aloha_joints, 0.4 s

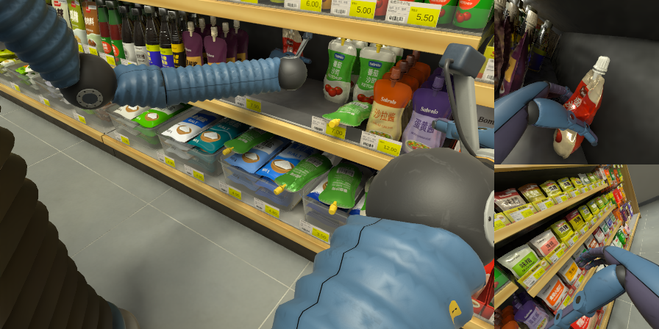R joints 30 24 -35 106 3 -32 110, 797 -17 657, 45 86 -26, 89 -46 0, 116, tips 15 -27 139, 23 111 142, 6 111 142, -11 111 137. L joints 27 20 6 67 119 71 -13, 766 765 481, 67 68 -28, 70 -71 -4, 55, tips 15 -5 144, 23 -75 143, 6 -75 142, -10 -77 138. Torso joints 209. Camera 468 -317 866, 10 81 -58, 99 -13 -2
[0.474, 0.355, 0.096, 1.177, 2.073, 1.231, -0.221, 0.47, 0.015, -0.005, 0.144, 0.023, -0.075, 0.143, 0.006, -0.075, 0.142, -0.010, -0.077, 0.138, 0.525, 0.426, -0.614, 1.844, 0.048, -0.558, 1.918, 1.00, 0.015, -0.027, 0.139, 0.023, 0.111, 0.142, 0.006, 0.111, 0.142, -0.011, 0.111, 0.137, 0.209]

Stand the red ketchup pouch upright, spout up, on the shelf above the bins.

[0.475, 0.355, 0.096, 1.178, 2.073, 1.232, -0.221, 0.58, 0.014, 0.000, 0.143, 0.023, -0.082, 0.143, 0.006, -0.082, 0.142, -0.010, -0.083, 0.138, 0.525, 0.426, -0.614, 1.844, 0.048, -0.558, 1.918, 1.00, 0.015, -0.027, 0.139, 0.023, 0.111, 0.142, 0.006, 0.111, 0.142, -0.011, 0.111, 0.137, 0.209]
